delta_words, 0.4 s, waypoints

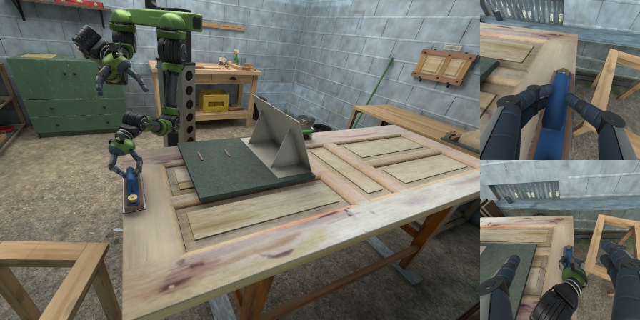R -385 215 781, 42 57 -71, -86 0 -51, 124, tips 0 -71 146, 12 70 147, -12 70 146. L -357 488 665, 44 54 -71, -86 3 -51, 18, tips 0 15 142, 12 -18 145, -12 -21 146. Base. Camera 1373, 5 51 86, 100 -10 0

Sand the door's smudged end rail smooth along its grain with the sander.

R down 2 near 2 tipaway 0 open 1t500500500i500501500m500500500 L right 82 down 12 near 173 tipaway 1 close 15t500478490i500520492m500524491 B500500500
